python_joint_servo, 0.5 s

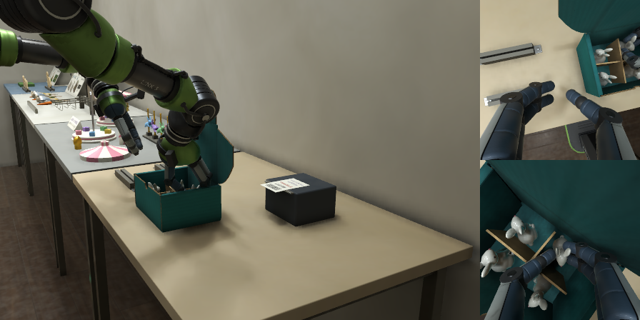R joints -22 13 53 40 -68 47, 497 17 49, 31 12 -94, 65 -75 12, 11, tips 0 -14 145, 12 13 146, -12 15 146. L joints 16 -11 92 44 -90 44, 429 212 125, 37 -11 -92, -31 -95 -1, 17, tips 0 18 145, 12 -16 146, -12 -16 146. Torso joints 815. Base. Camera 101 -868 382, 49 83 -25, 86 -50 0
right.servo_j([-0.383, 0.234, 0.921, 0.703, -1.191, 0.826])
right.gripper.move(0.011)
right.move_thumb(0.000, -0.014, 0.145)
right.move_index(0.012, 0.013, 0.146)
right.move_middle(-0.012, 0.015, 0.146)
left.servo_j([0.279, -0.189, 1.609, 0.763, -1.573, 0.774])
left.gripper.move(0.017)
left.move_thumb(0.000, 0.018, 0.145)
left.move_index(0.012, -0.016, 0.146)
left.move_middle(-0.012, -0.016, 0.146)
torso.move(0.815)
base.move(0.000, 0.000, 0.000)

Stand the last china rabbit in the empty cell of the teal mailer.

right.servo_j([-0.382, 0.212, 0.986, 0.692, -1.224, 0.854])
right.gripper.move(0.020)
right.move_thumb(0.000, -0.020, 0.145)
right.move_index(0.012, 0.019, 0.146)
right.move_middle(-0.012, 0.019, 0.146)
left.servo_j([0.346, 0.024, 1.415, 0.840, -1.784, 0.393])
left.gripper.move(0.028)
left.move_thumb(0.000, 0.024, 0.145)
left.move_index(0.012, -0.022, 0.147)
left.move_middle(-0.012, -0.023, 0.146)
